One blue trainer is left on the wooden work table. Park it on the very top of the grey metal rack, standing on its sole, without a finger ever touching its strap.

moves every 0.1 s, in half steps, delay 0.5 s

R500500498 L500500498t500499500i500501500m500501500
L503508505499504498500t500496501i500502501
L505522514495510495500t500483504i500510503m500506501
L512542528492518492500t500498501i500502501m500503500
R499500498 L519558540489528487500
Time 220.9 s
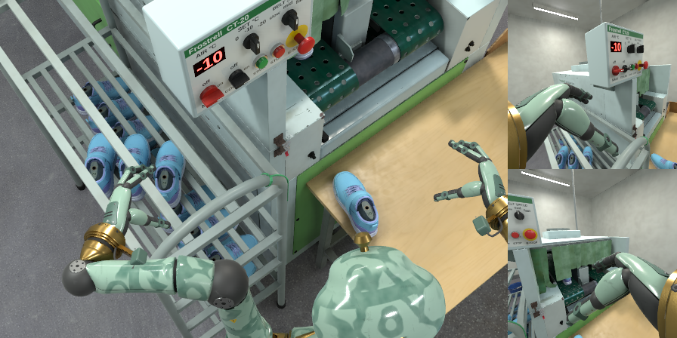C564 R574759373431557544534472590081t513490603i518589604m503590605e629765295 L448751359561567543528533410081t513510603i518411604m503411605e478737316

L533572545485538484500
L549584546484548482500e463526536
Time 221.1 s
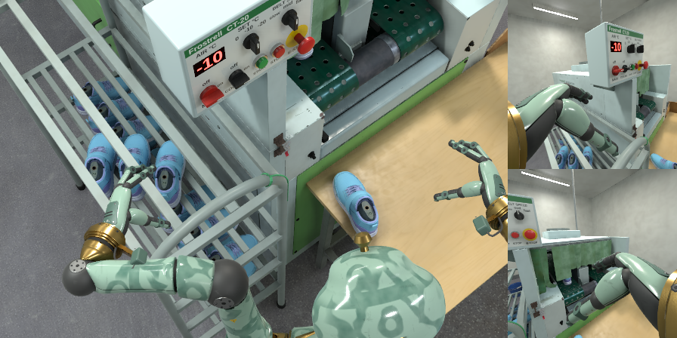C564 R574759373431557544534472590081t513490603i518589604m503590605e629765295 L448752360562566542527532409081t513509604i518412605m503411605e478737317

L567582538484556482500e464526531
L581566521485560484500e471524526
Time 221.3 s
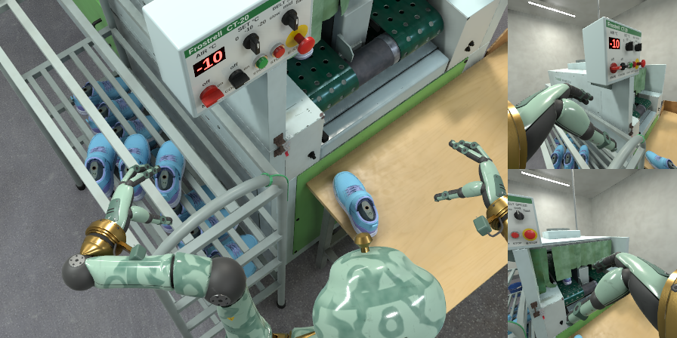C564 R574759373431557544534472590081t513490603i518589604m503590605e629765295 L449756363566566536522528407072t513501606i518417606m503414606e476738319

L588550500488562489500e479520520
L590536484491564494500e485514513
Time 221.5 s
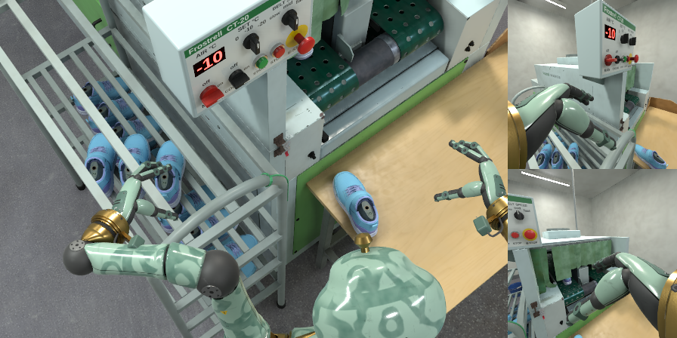C564 R574759373431558544534472590081t513490603i518589604m503590605e629765295 L453763367575563522510522403078t513506605i518415606m503414605e473741323

L585526469494566499500e493510513
L576520456497566503500e505508514
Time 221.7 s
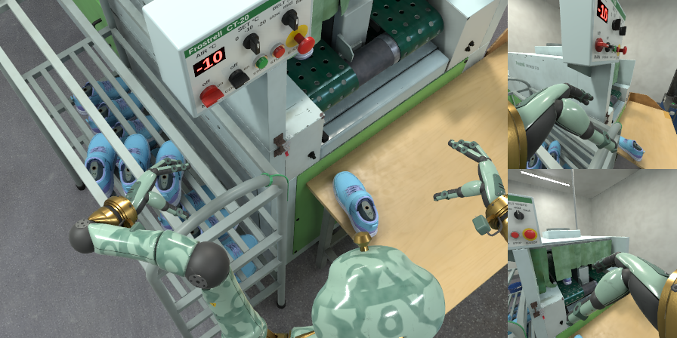C564 R573759373431558544534472590081t513490603i518589604m503590605e629765295 L460773372582558502491516402080t513507604i518414605m503414605e469743327

L565520450500566508500e521504517
L554518445504566511500
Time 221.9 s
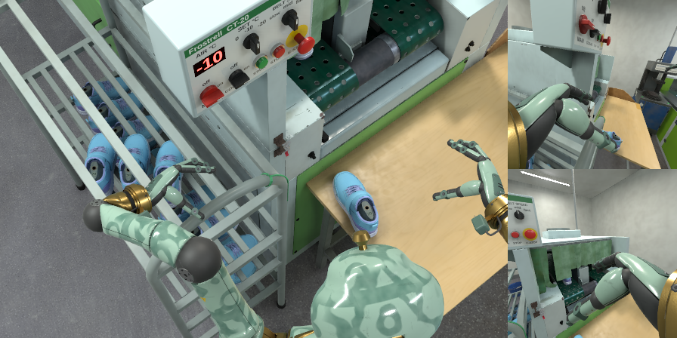C564 R573759373431558544534472590081t513490603i518589604m503590605e629765294 L469778372582553480469512406080t513507604i518414605m503414605e466745328

L541520442507564514500
L526524440508564516500
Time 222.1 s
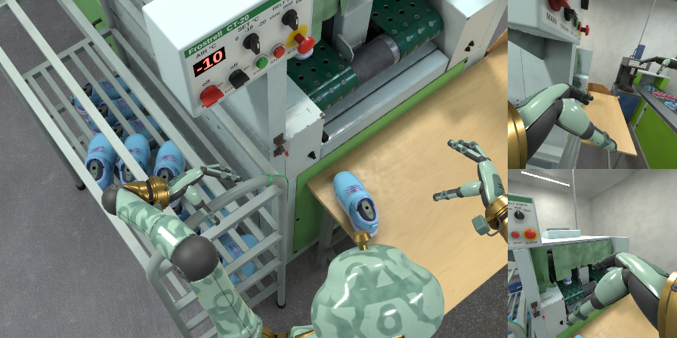C564 R573759373431558544534472590081t513490603i518589604m503590605e629765294 L479781369575551459447511416080t513507604i518414605m503414605e465746329

L511530443512564517500
L500536449514562518500e537496507
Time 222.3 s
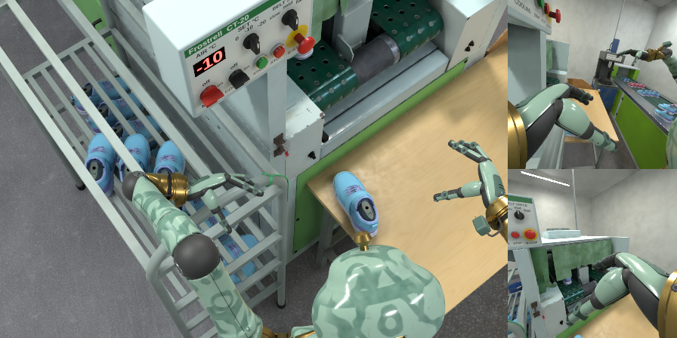C564 R573759373431558544534472590081t513490603i518589604m503590605e629765294 L485784363561553442427509432080t513507604i518414605m503414605e467747331

L490542456520560519500e536494502
L484548463524558518500e531492497
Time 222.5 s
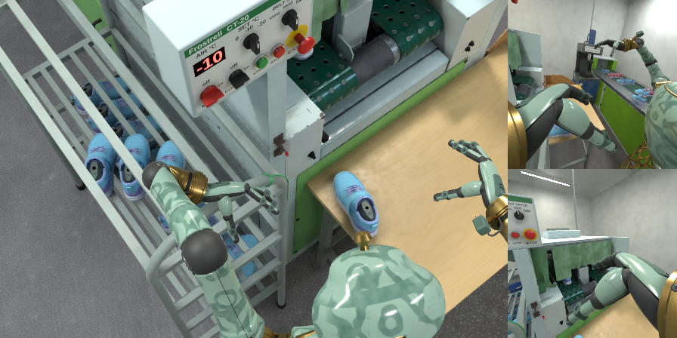C564 R574759373431558544534472590081t513490603i518589604m503590605e629765294 L489786357543557430413506452080t513507604i518414605m503414605e471746332

L480558473531556518500e529490490
L476568480537552519500e528490486
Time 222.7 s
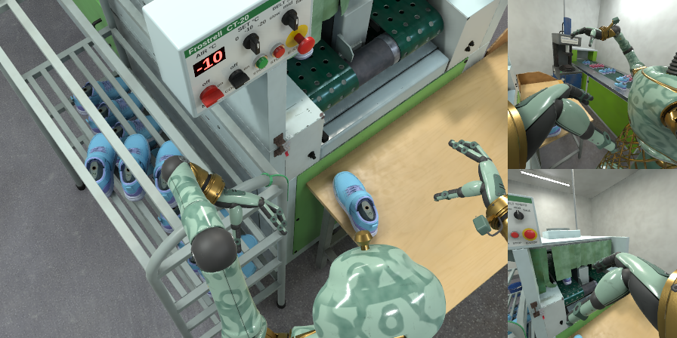C564 R574759373431558544534472590081t513490603i518589604m503590605e629765294 L490789351521562425403502474080t513507604i518414605m503414605e474745332

L478580491543546518500e526490484
L484590500550540516500e524492485
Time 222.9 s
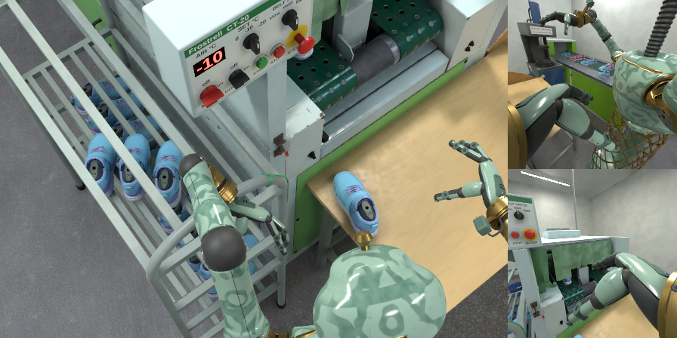C564 R574759373431558544534472590081t513490603i518589604m503590605e629765294 L489794346500568427400496497080t513507604i518414605m503414605e478744332

L495600511555534511500
L508608520558528506500
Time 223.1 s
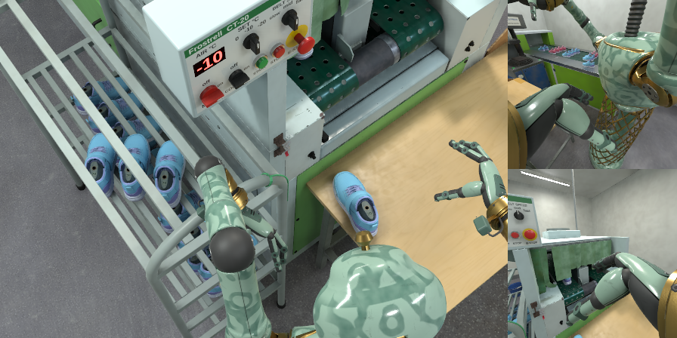C564 R574759373431558544534472590081t513490603i518589604m503590605e629765294 L486801343480575437402489517080t513507604i518414605m503414605e481743330

L523604532560520500500
L541596543561514494500
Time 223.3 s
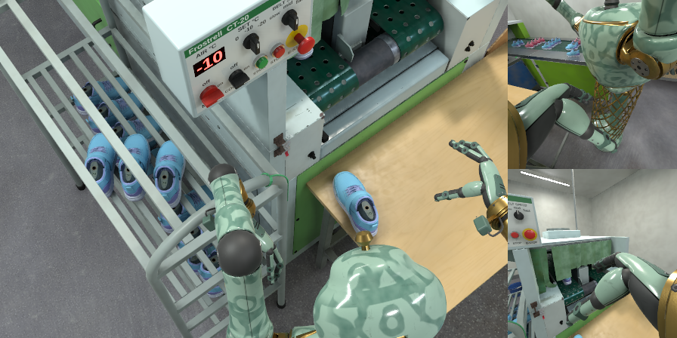C564 R574759373431558544534472590081t513490603i518589604m503590605e629765294 L483809343465582454408478532080t513507604i518414605m503414605e484741328

L559578553557508487500
L574558561550502481500
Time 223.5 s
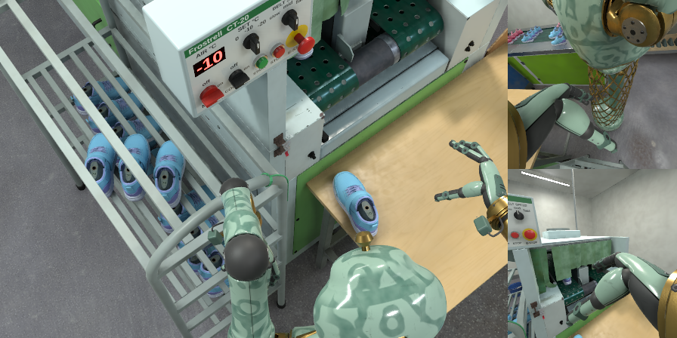C564 R574759373431557544534472590081t513490603i518589604m503590605e629765294 L482820345456587476414467538080t513507604i518414605m503414605e486741327

L583540567540496477500
L588526570535494475500
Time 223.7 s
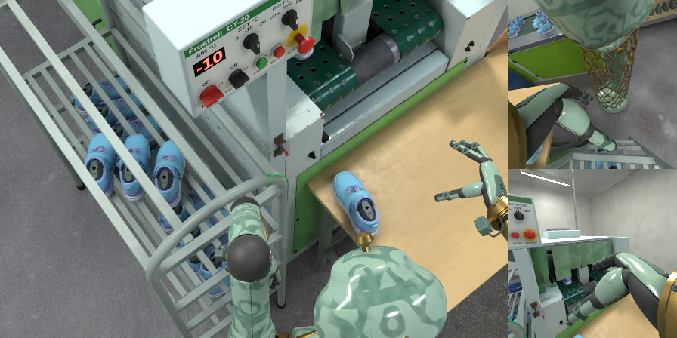C564 R574759373431557544534472590081t513490603i518589604m503590605e629765294 L485832349455589499417458538080t513507604i518414605m503414605e486741328

L592514571531490474500
L594506574527488473500
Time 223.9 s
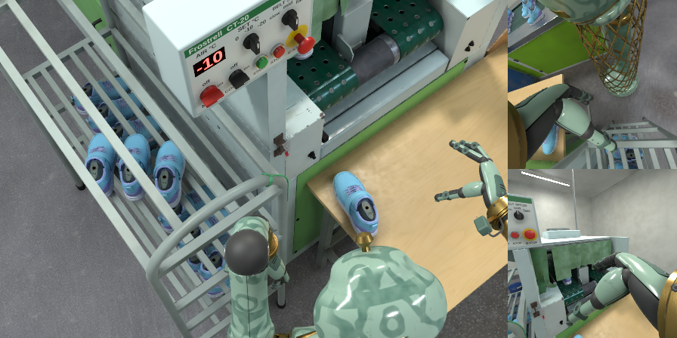C564 R574759373431557544534472590081t513490603i518589604m503590605e629765295 L491841355458589519417454532080t513507604i518414605m503414605e485744332

L594502572526484475500
L596500570526478475500
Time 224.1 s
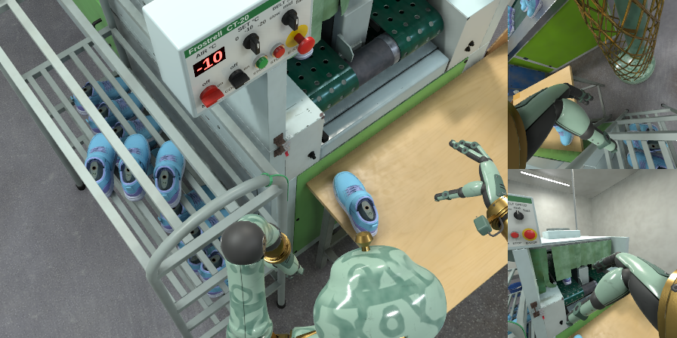C564 R574759373431558544534472590081t513490603i518589604m503590605e629765295 L501846362465588532414456525080t513507604i518414605m503414605e484748338

L600498565526472475500e542548531
L605498560525468473500
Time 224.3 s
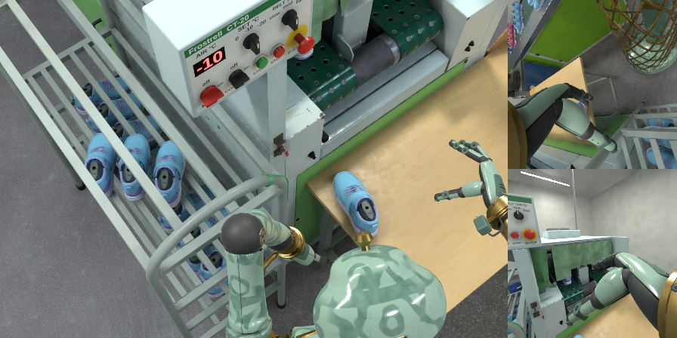C564 R574759373431558544534472590081t513490603i518589604m503590605e629765294 L511848370471586541409461518080t513507604i518414605m503414605e484752342

L599498550525468473500
L587498539524468475500
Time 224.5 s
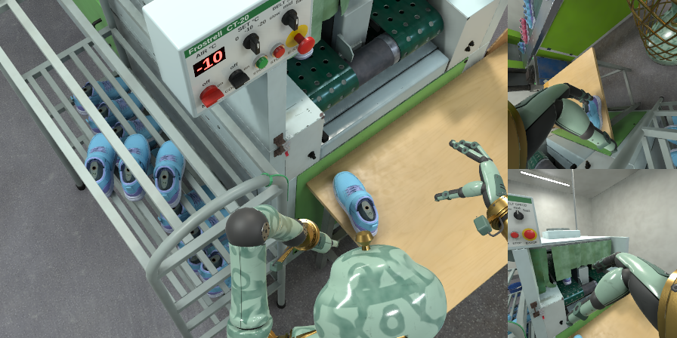C564 R574759373431558544534472590081t513490603i518589604m503590605e629765294 L521848378476585548406468509080t513507604i518414605m503414605e487756346

L570498527520472478500
L550498516515478481500
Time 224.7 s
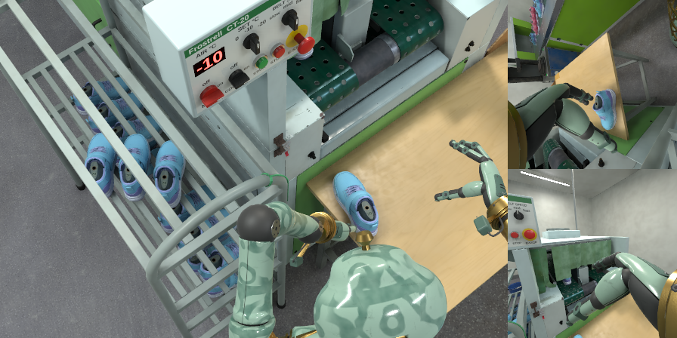C564 R574759373431558544534472590081t513490603i518589604m503590605e629765294 L532848386478582553403475497080t513507604i518414605m503414605e492761349

L529498509509484488500
hold
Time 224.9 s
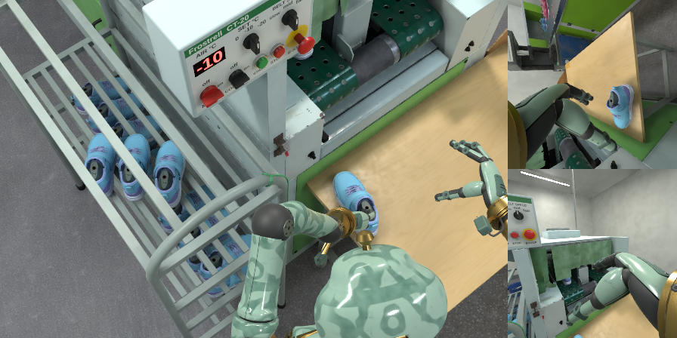C564 R574759373431558544534472590081t513490603i518589604m503590605e629765294 L544848392478579558402485484080t513507604i518414605m503414605e499766350

hold
L496500499
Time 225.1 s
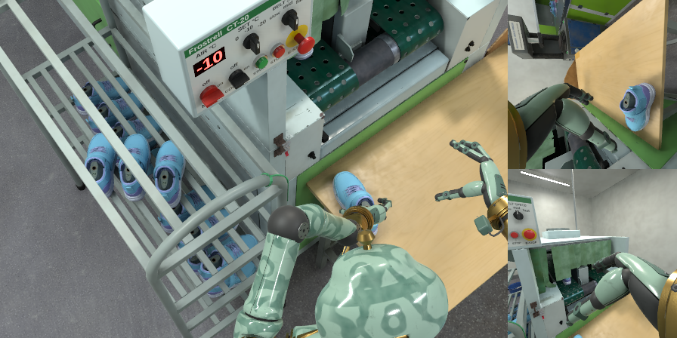C564 R574759373431557544534472590081t513490603i518589604m503590605e629765294 L552848395478576561404494473080t513507604i518414605m503414605e505770351

hold
R499502498
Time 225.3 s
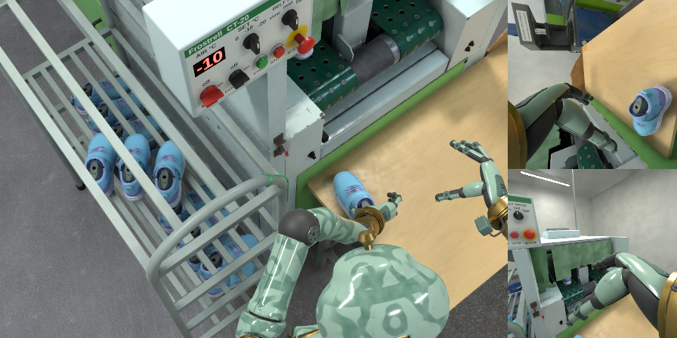C564 R574759373431557544534472590081t513490603i518589604m503590605e629765294 L555848396477575562406499467080t513507604i518414605m503414605e508772350

R499512498e501512502 L499510498e500518502
R497526497e500528502 L497528497e500534502
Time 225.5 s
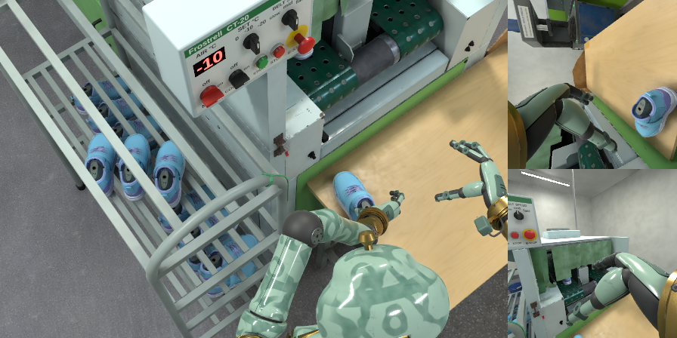C564 R574759373431557544534472590081t513490603i518589604m503590605e629765294 L556848396477575563406500466080t513507604i518414605m503414605e508773350

R497540497e500542502 L496542499e501548502
R497550497e501548502 L496550499e503554503
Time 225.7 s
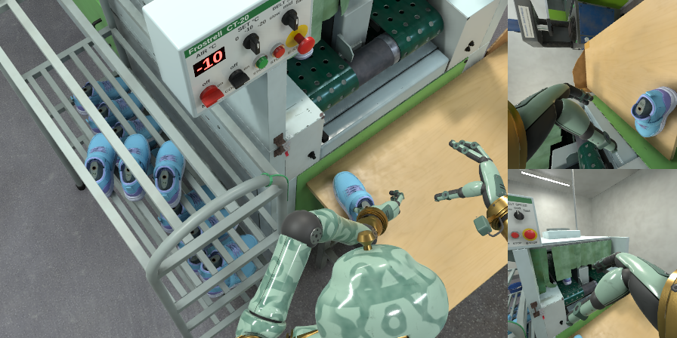C564 R574759373431558544534472590081t513490603i518589604m503590605e629765294 L556848396477575563406500466080t513507604i518414605m503414605e508773350

R497552497e503548503 L497552497e503554503
R497546497e501544502 L499544498e504548501
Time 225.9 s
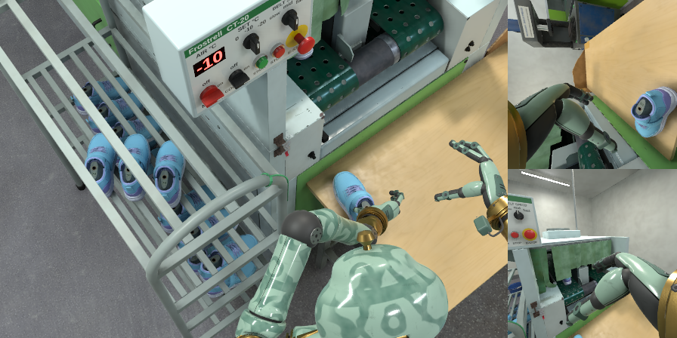C564 R574760373431557544534472590081t513490603i518589604m503590605e629766294 L556849396477575563406500466080t513507604i518414605m503414605e508774351

R497538497e500540502 L499536498e504542499
R497528497e497536505 L497528497e501534496
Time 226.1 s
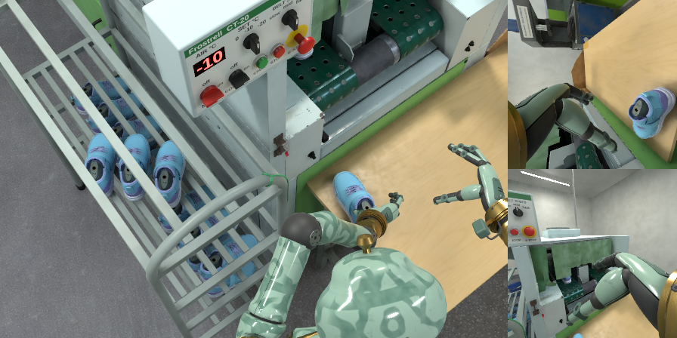C564 R574765373431557544534472590081t513490603i518589604m503590605e629770294 L556854396477575563406500466080t513507604i518414605m503414605e508779351

Re497522505
R497502497 L497502497
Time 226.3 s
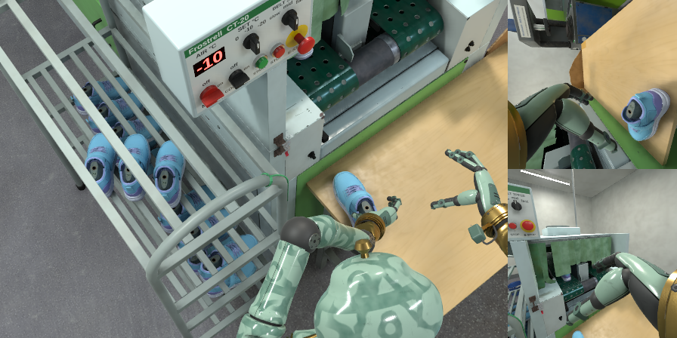C564 R574771373431557544534472590081t513490603i518589604m503590605e629776294 L556860396477575563406500466080t513507604i518414605m503414605e508784351

hold
hold
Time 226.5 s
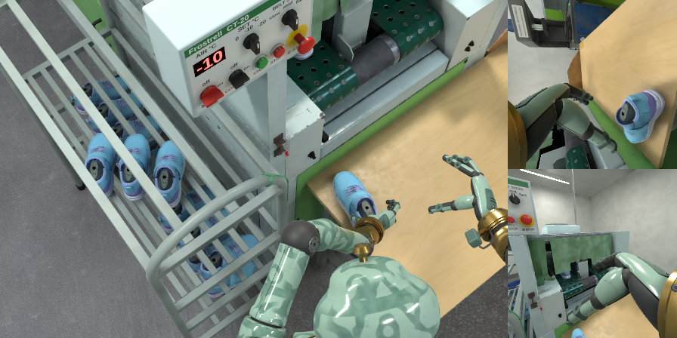C564 R574775373431557544534472590081t513490603i518589604m503590605e629780294 L556864396477575563406500466080t513507604i518414605m503414605e508789351

hold
L505516505
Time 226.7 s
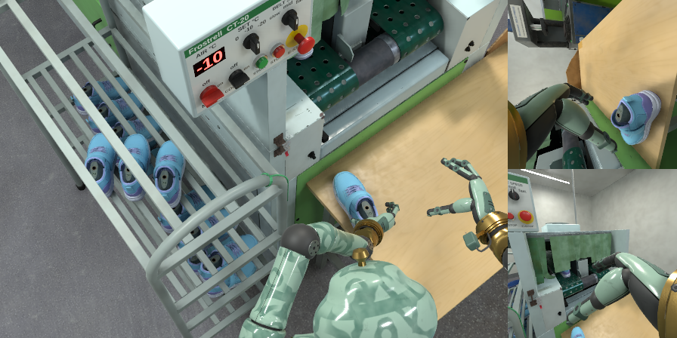C564 R574777373431557544534472590081t513490603i518589604m503590605e629783294 L556866396477575563406500466080t513507604i518414605m503414605e508791351

L511534513
L512550519
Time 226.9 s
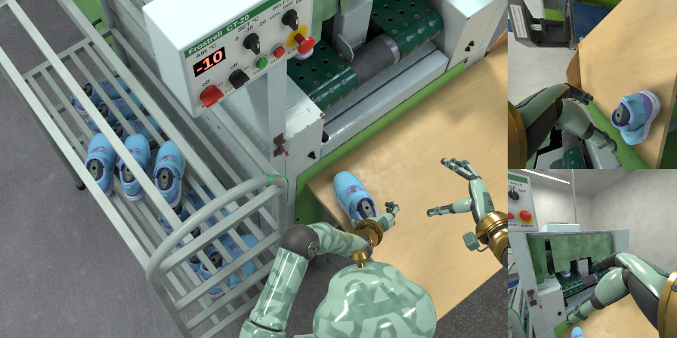C564 R574777373431557544534472590081t513490603i518589604m503590605e629783294 L556865396477575563406500466080t513507604i518414605m503414605e508790351

L509560521502502499500e505576514
L500566525e495584513
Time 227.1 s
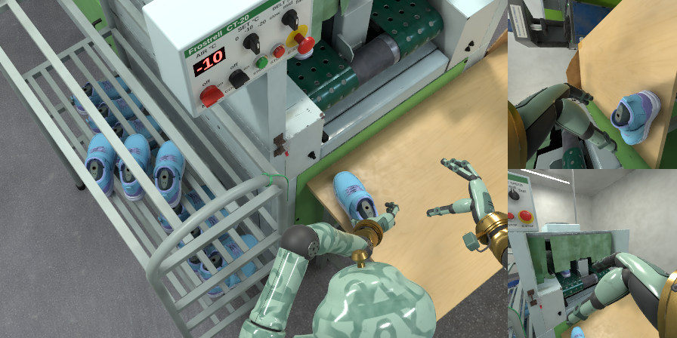C564 R574777373431557544534472590081t513490603i518589604m503590605e629783294 L556865396477575563406500466080t513507604i518414605m503414605e508791351

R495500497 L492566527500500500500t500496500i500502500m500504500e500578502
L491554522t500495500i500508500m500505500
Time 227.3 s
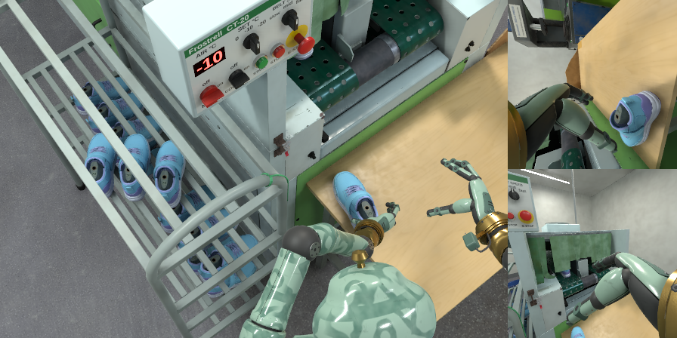C564 R574777373431557544534472590081t513490603i518589604m503590605e629783294 L557869398477575563406500466080t513507604i518414605m503414605e510794351

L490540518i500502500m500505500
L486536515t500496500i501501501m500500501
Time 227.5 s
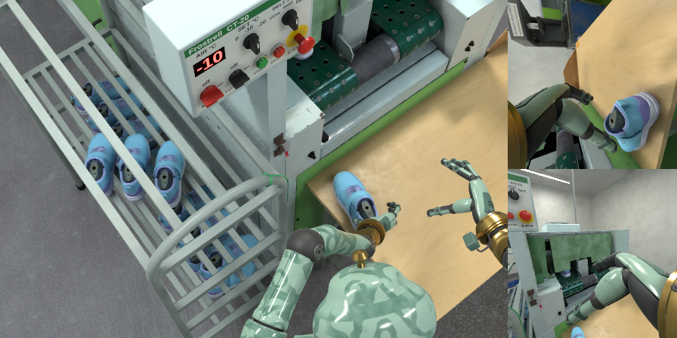C564 R574777373431557544534472590081t513490603i518589604m503590605e629783294 L559876400478574563406500467080t513507604i518414605m503414605e511802352

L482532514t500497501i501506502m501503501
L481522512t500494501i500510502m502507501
